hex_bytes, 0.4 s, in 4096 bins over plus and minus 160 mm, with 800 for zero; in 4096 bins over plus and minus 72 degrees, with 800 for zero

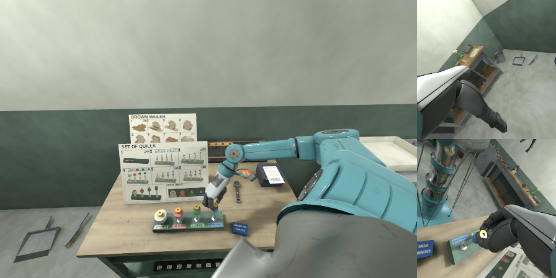R 27 567 343, 1 100 0, -80 0 -60, 13, tips 14 34 124, 25 62 125, 6 61 124. L -540 310 -206, -1 100 1, 97 1 -25, 96, tips 15 12 123, 21 -106 124, 4 -106 125. Base. Head -46 36. Camera 1541, 0 59 81, 100 0 0

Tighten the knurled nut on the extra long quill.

7FD7F380380F7FBB28FFF800800800800800800800800800800800800800800800000800800800800800800800800800800800800800800
